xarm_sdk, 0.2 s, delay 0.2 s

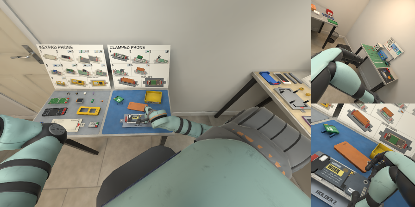R 356 -139 903, 18 33 -93, 88 -48 0, 32, tips 13 9 91, 13 70 92, 5 37 63. L 354 491 1366, 74 66 -17, 68 -70 21, 81, tips 13 10 103, 18 -89 104, 3 -89 105. Base. Head -31 53. Camera 76 -38 1459, 48 -31 -82, -51 -86 2
right.set_servo_cartesian([355.6, -138.9, 903.2, 179.9, -22.0, 61.2])
right.set_gripper_position(340)
right.move_thumb(12.8, 8.6, 91.4)
right.move_index(13.1, 70.2, 92.1)
right.move_middle(5.1, 36.5, 63.0)
left.set_servo_cartesian([353.7, 490.6, 1366.1, 128.5, -74.2, 94.2])
left.set_gripper_position(850)
left.move_thumb(12.7, 10.3, 103.3)
left.move_index(17.8, -89.0, 104.3)
left.move_middle(3.4, -89.5, 105.3)
base.move(0.0, 0.0, 0.0)
head.move(-30.8, 52.9)

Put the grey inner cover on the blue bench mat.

right.set_servo_cartesian([355.7, -138.5, 892.8, 179.9, -22.0, 61.2])
right.set_gripper_position(351)
right.move_thumb(12.8, 7.9, 91.7)
right.move_index(13.1, 71.1, 92.3)
right.move_middle(5.1, 37.3, 62.2)
left.set_servo_cartesian([353.6, 490.5, 1366.2, 128.5, -74.2, 94.2])
